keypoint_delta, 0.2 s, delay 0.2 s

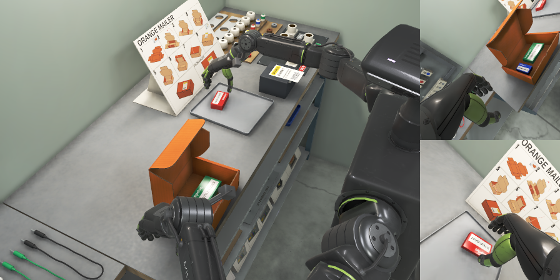R 29 902 1281, 0 100 0, -95 0 31, 67, tips 15 6 125, 21 88 126, 4 88 125, -13 89 122, -28 91 109. L -88 781 539, 1 100 -1, 63 -2 -78, 52, tips 15 -14 124, 21 -80 125, 4 -81 125, -13 -81 122, -27 -83 109. Base. Camera 1797, 0 67 74, 100 0 0

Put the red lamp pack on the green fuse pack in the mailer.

R504523498504500498496499502t500500500i500499500m500500500r500500500l500500500 L499500500504500497498501504t500500500i500500500m500500500r500500500l500500500 B500500500
